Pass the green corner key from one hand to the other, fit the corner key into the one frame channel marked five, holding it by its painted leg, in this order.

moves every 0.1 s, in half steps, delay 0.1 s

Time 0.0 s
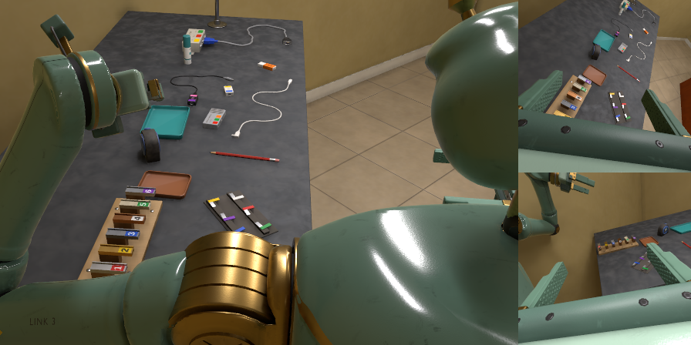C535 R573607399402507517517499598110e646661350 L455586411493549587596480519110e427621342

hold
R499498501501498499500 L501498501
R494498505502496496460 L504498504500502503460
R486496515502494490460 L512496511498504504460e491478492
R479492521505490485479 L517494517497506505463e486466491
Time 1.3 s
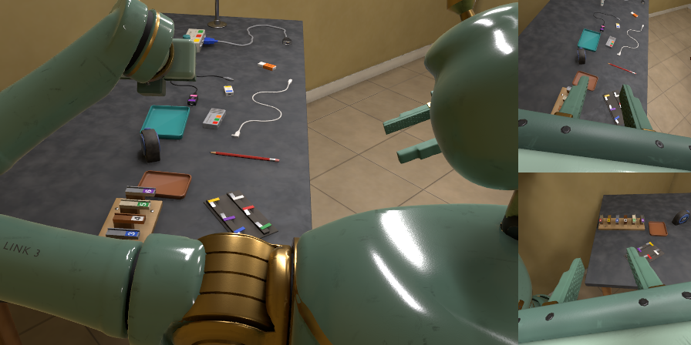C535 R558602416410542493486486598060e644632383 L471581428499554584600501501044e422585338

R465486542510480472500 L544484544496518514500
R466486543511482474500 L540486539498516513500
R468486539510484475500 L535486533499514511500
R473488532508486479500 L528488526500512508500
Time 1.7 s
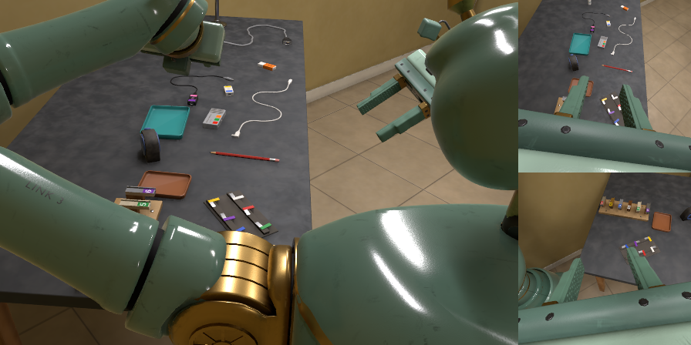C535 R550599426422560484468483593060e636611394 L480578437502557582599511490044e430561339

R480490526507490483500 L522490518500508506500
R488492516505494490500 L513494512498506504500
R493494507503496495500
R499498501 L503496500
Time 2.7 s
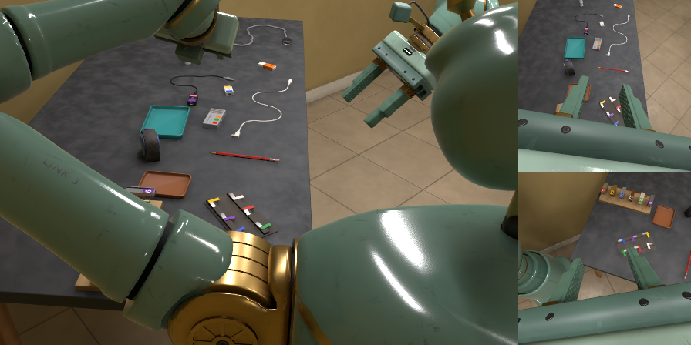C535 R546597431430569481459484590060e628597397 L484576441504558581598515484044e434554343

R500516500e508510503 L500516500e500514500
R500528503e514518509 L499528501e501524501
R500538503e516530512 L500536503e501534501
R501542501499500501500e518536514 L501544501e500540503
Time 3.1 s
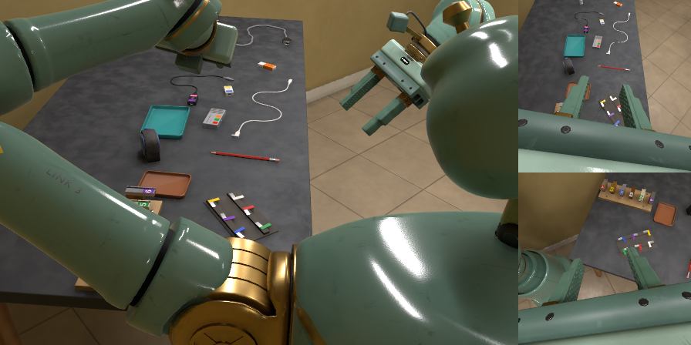C535 R546602431430569481459484590060e629599398 L484581441504558581598515484044e434557343

R501550499e518544514 L501552499e497544505
R501544499e515540514 L500546500499500501500e497542505
R499540499e512538513 L500538500e500540506
R500540500e510540515 L500538500e498544507
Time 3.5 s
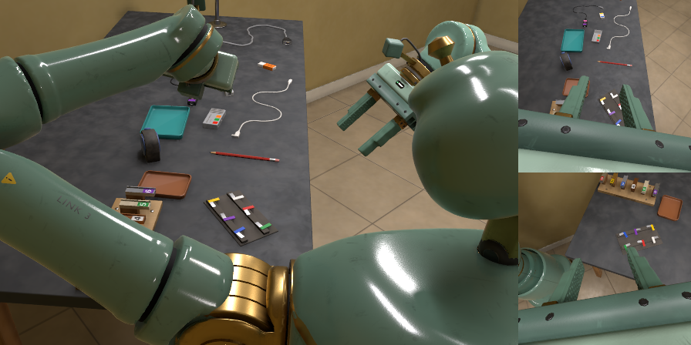C535 R546612431430569480459484590060e633608401 L484591442504559581598515484044e433566344

R501540501e510540515 L500540500e497546505
R501538499e509540516 L500538500e497546505
R500538497e509542516 L500538500e497546505
R500538500e509542516 L501540499e497546505
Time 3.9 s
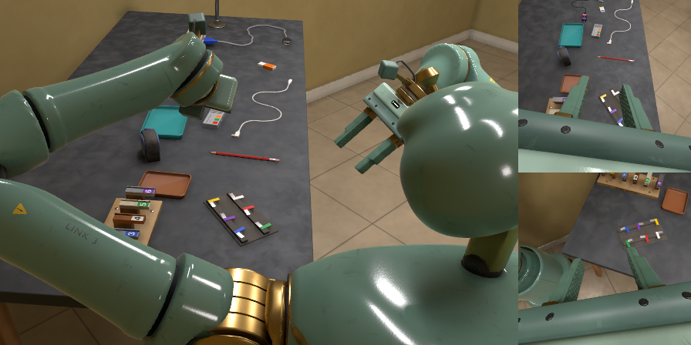C535 R546621432430569480459484590060e635617404 L484600442504559581598516484044e433576345

R500538500e509540516 L501538499e497548505
R500540497e509542516 L500538500e495548507
R500538497e509540516 L500540500e495548507
R499536499e507540517 L500538500e497548508
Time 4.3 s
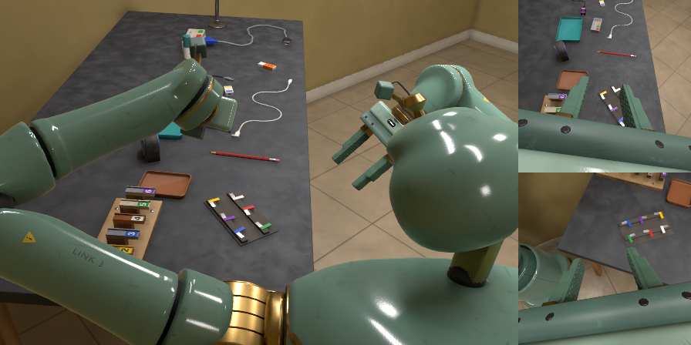C535 R546630432430569480459484590060e637626407 L484609442504559581598515484044e432586346

R500538500e507542517 L500538500e497550508
R501540499e510542518 L500540497e495552507
R501538499e510542518 L500540497e495550507
R500538497e507542517 L500538497e497550508
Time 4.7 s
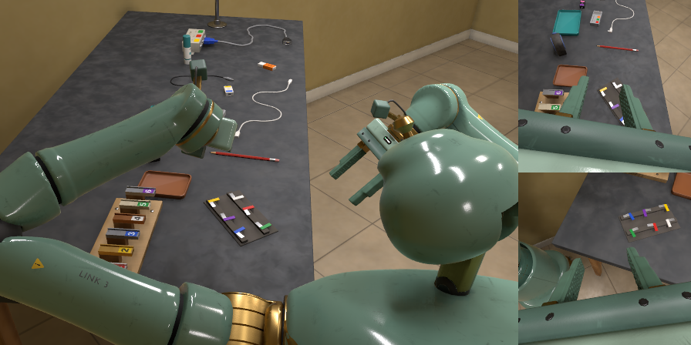C535 R546639432430569481459484590060e639635411 L484618442504559581598515484044e431597348

R500536497e507538517 L501536499e497550508
R500536497e507540517 L500536497e497552508
R500534497e506538519 L499534499e498550507
R500538497e509540519 L500536497e497552508
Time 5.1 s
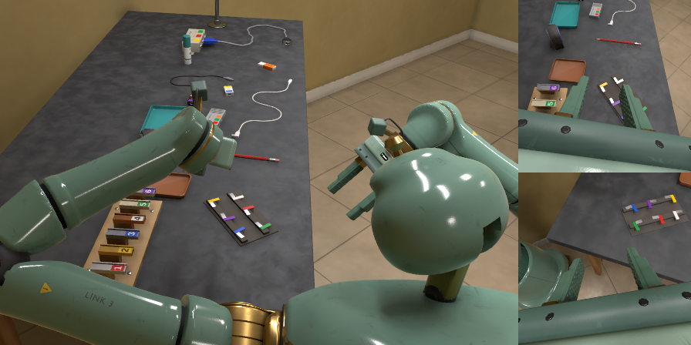C535 R546647432430569480459484590060e641643415 L484626442504559581598515484044e430608350

R500536497e509538519 L500538497e497554508
R500530497e506534519 L500530497e498550504
R499518496e505522514 L499518496501500499500e500538503
R500508494e504508507 L500506494e500520497
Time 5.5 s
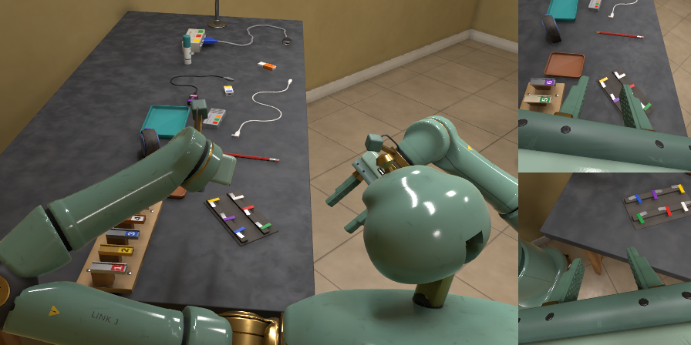C535 R546654431430569480459484590060e643652419 L484633441504559581598515484044e429620351

R500500494e504498502
L500500497
hold
hold
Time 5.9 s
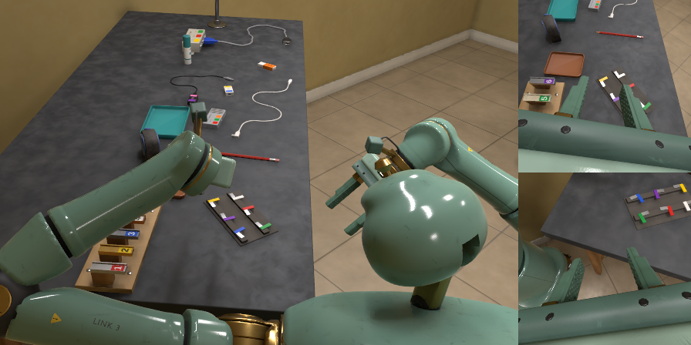C535 R546654431430569481459484590060e644652420 L484633441504558581598515484044e429622351

hold
R491500505503498497500
R478500511502496493500
R460502522502492487500 L499500499
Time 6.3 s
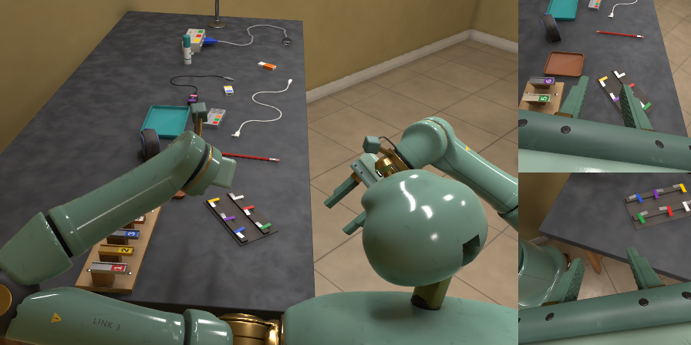C535 R545654432431570480458484589060e643651420 L484634441504558581598515484044e429622351

R444502534505488482500
R429502544507484478500
R421502549507484475500
R424510544508486476500
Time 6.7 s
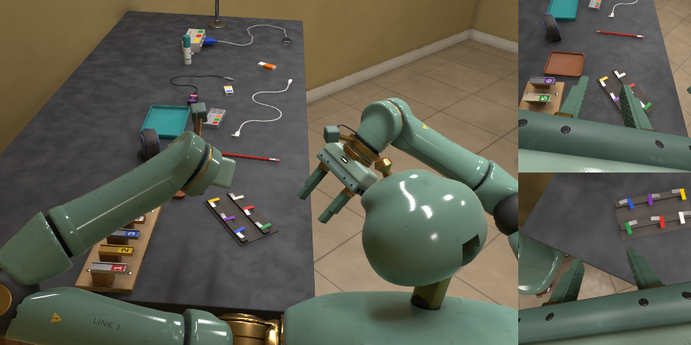C535 R532655440444579476447488584060e625641422 L484634441504558581598515484044e429622351

R434518532508488482500
R449524518506492489500
R463528506505496493500
R477524499
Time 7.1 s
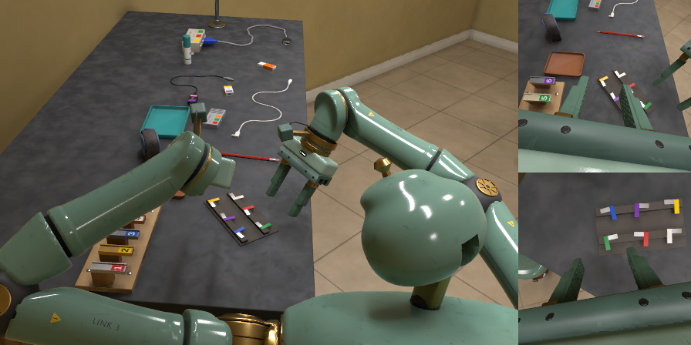C535 R519659445456586474439492579060e599632417 L484634441504558581598515484044e429622351

R489518497
R496508496
R499502499
hold
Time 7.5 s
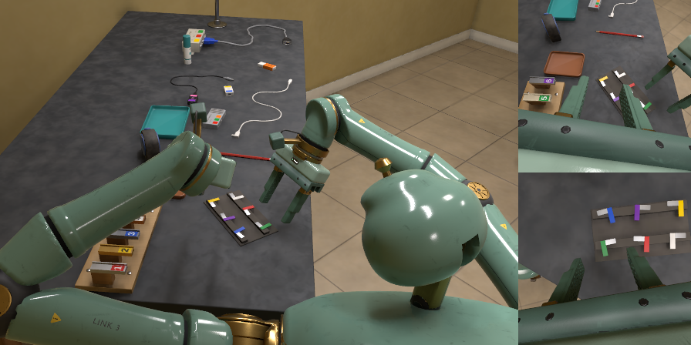C535 R516663445456586475439492579060e596634416 L484634441504558581598515484044e429623351

hold
R497504497500500500460
R493510493499500501460
R488518489499500501460
R485522489499500501486
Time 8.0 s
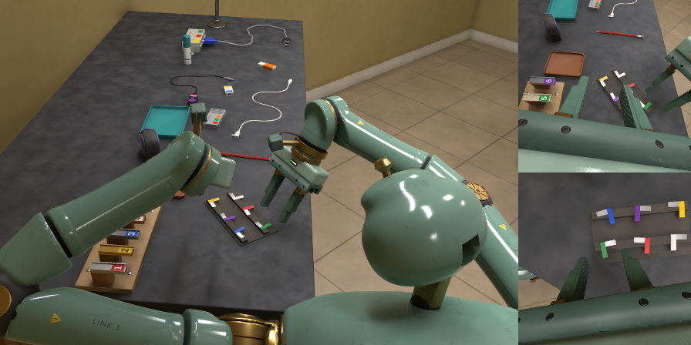C535 R516664444456586475439492579030e596635416 L484634441504558581598515484044e429623351

R485522489
R489518491
R495512494
R497506497
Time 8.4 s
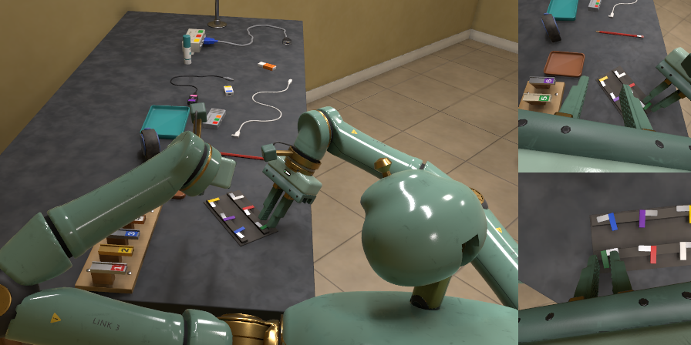C535 R513669442456586474439492579016e595638417 L484634441504558581598515484044e429623351

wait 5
R501498499
hold
hold
hold
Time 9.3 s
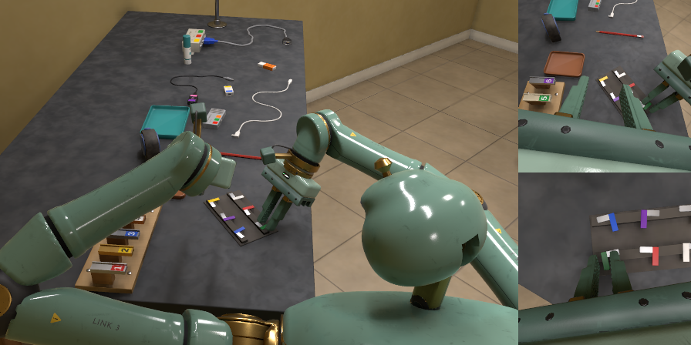C535 R512669442456586474439492579016e595638417 L484634441504558581598515484044e429623351

R500498497500500500491
hold
hold
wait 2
R500498500500500500497
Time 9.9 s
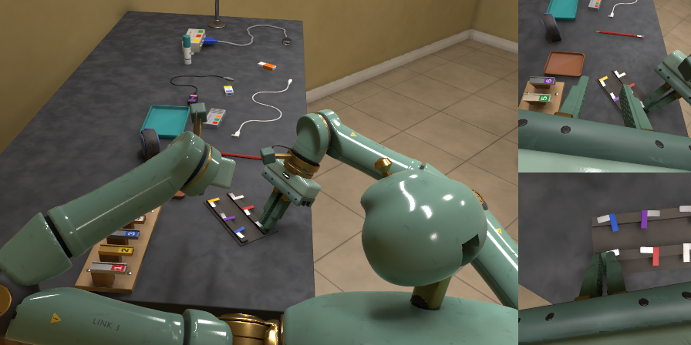C535 R512669442456586474439492579007e595638417 L484634441504558581598515484044e429623351

hold
hold
hold
R501492499 L503498500
R503484500 L504498502503502500500
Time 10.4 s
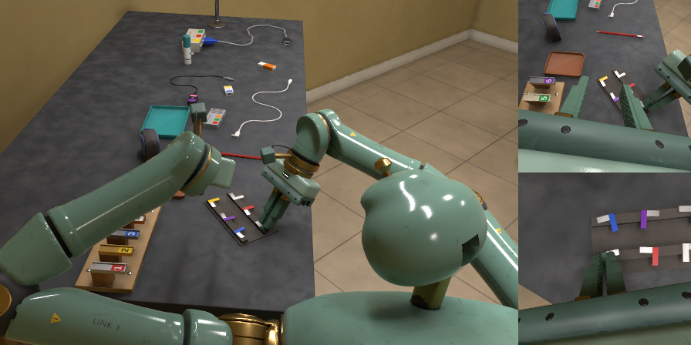C535 R512669442456586474439493579007e595638417 L484634441504558581598515484044e429623351

R505472503499502501500 L507496505504506499500
R507464505494504502500 L511496509504510499500
R508462509488508505500 L515494514507512499500
R508464512484512506500 L519494515509514498500
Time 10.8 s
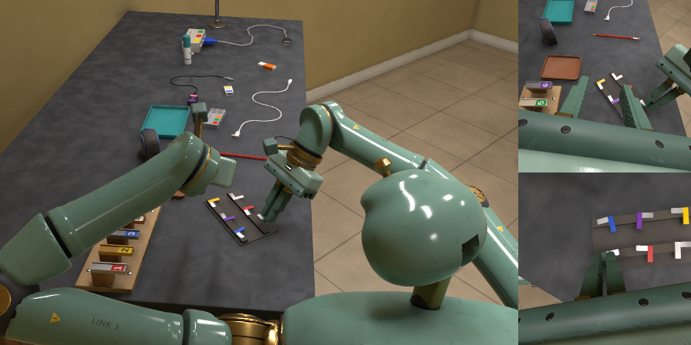C535 R513664443455585473440494580007e595636416 L486633442508556582597515481044e429624352

R509468516478518509500 L523494520509518498500
R509472516475522511500 L524492521510520496500
R510476518475524511500 L526492523512520495500
R509476519472522511500 L526494523512520495500
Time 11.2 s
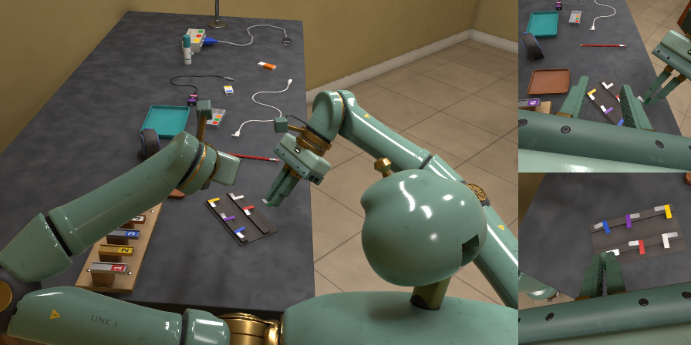C535 R515657446446577467451503587007e595635416 L490632447519551584594515470044e427627356

R507476520472522511500 L527492521511522498500
R506476519474524513500 L526492520511522498500
R509476519474524513500 L526492520510520496500
R510476520472522511500 L526492523512520495500
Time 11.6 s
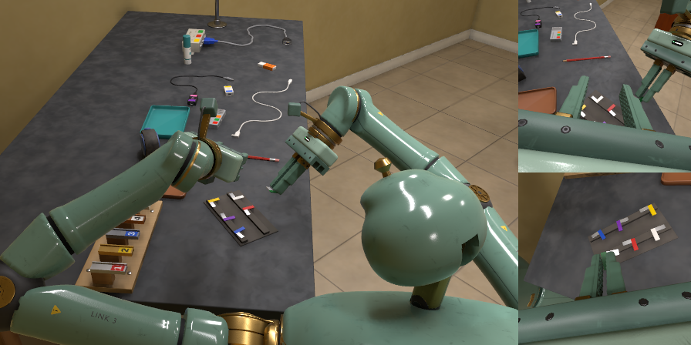C535 R517652451434565463465518592007e597637417 L495631452533543584589516457044e427630359

R509474522472522511500 L524492521512522495500
R509474522472524511500 L523492520512522495500
R509476522474524513500 L526492520511520498500
R509476522475522511500 L526492520511520498500
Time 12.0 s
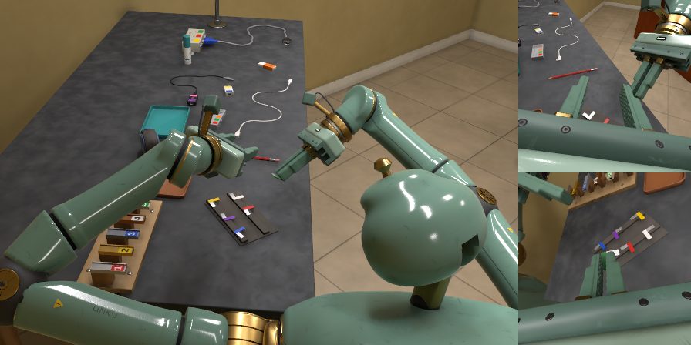C535 R519647456423551463479535591007e601640419 L501630457547535581582517445044e427631362

R509476522474522513500 L526492520510520496500
R507474523472524511500 L524494518510522496500
R511476525472524511500 L526492517512522495500
R510476523474522513500 L524492518512522495500
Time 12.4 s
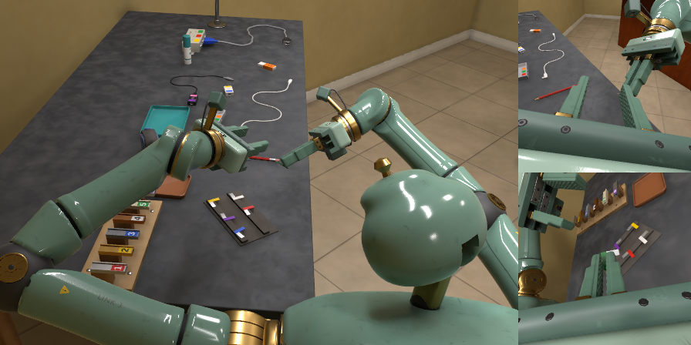C535 R521642461413537468491552585007e607644421 L506628461560529575573521434044e428629366

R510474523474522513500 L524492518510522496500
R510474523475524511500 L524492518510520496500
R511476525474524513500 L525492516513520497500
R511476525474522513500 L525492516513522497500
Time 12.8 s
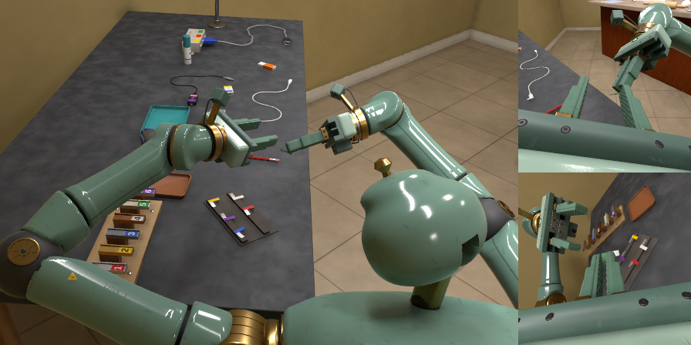C535 R523637466406524478500567574007e613649422 L512627466571521567562524426044e429629373

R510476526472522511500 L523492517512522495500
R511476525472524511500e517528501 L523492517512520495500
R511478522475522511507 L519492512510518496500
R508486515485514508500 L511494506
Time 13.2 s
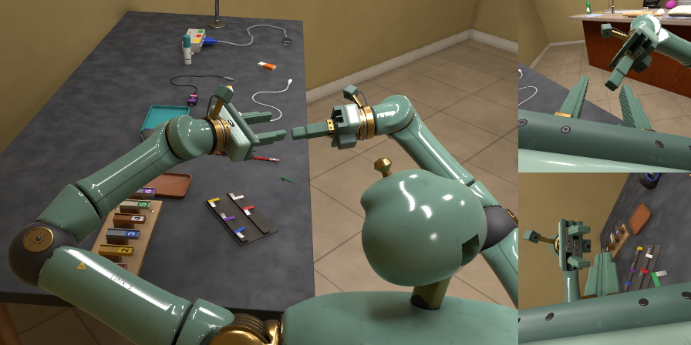C535 R526632472401513490505581558000e617654423 L517626470581514557552529419044e431632381

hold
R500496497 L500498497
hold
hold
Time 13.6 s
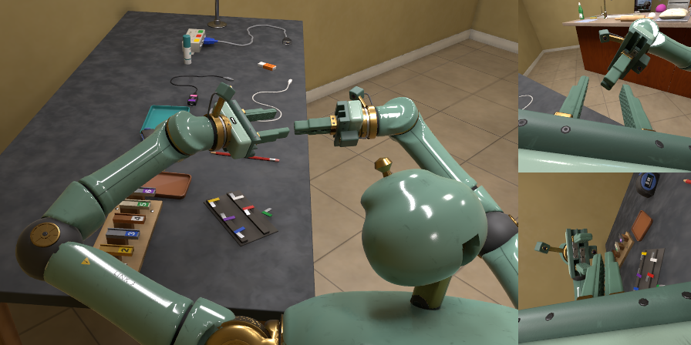C535 R527630474401509496506585552004e619656423 L518625471584512554548531418044e432633383

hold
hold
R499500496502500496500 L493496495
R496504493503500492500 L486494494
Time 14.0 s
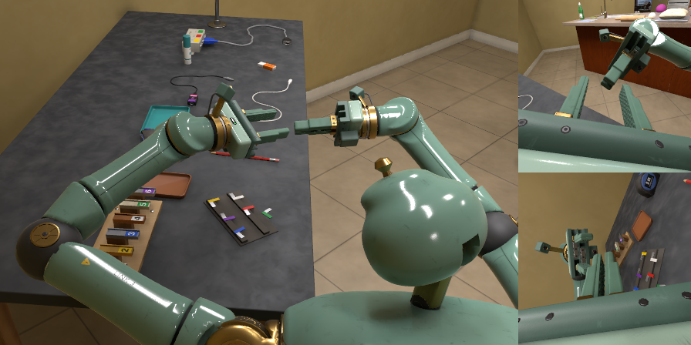C535 R527631474401509496506585552004e619656423 L518625471584512554548531418044e432633383

R495512488508502485500 L475490487
R494518484510502478500 L464486484
R490522480513502472500 L452484479
R489524475515504468540 L443482475
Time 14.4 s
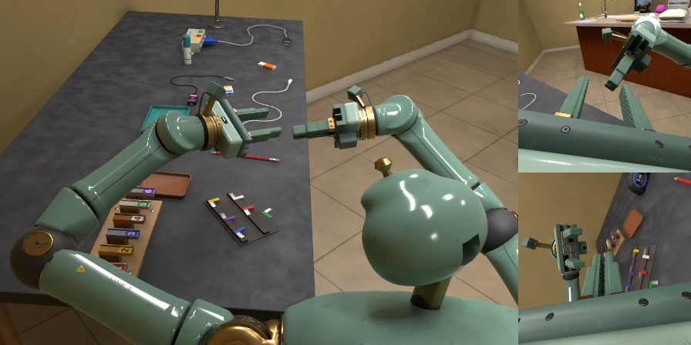C535 R526633472402520497515582556004e620654423 L513624469584512554548531418044e430635380

R490526477515504465540 L441480475
R490526477515504465540 L443480475
R490526477515502465518 L449484479
R493524477515502465500 L459486481
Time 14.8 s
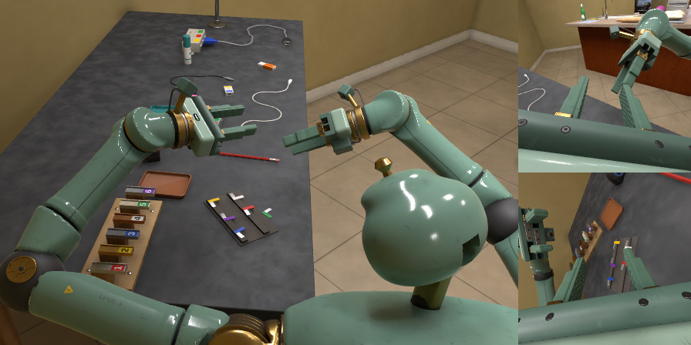C535 R523639468410543504536569563052e621647423 L500620464583512554548531418044e427640373

R493524477515504465500 L471488486
R493524477516504464500 L482492492
R493524477516502464500 L493496495
R494522478515504465500
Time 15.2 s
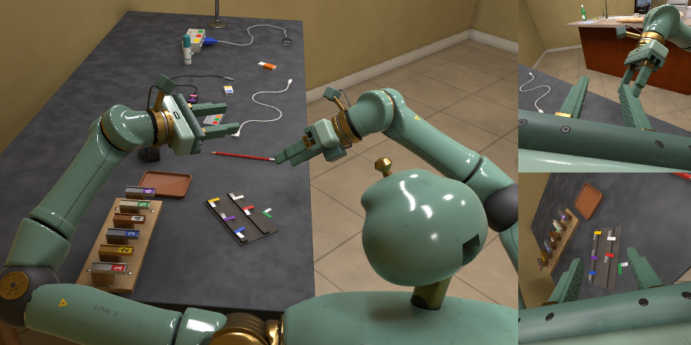C535 R521645463424564512553549569060e619637421 L493618461584512554548531418044e426643370

R493522477515504465500
R493522477516504467500
R494522478516502467500
R493522480515502465500
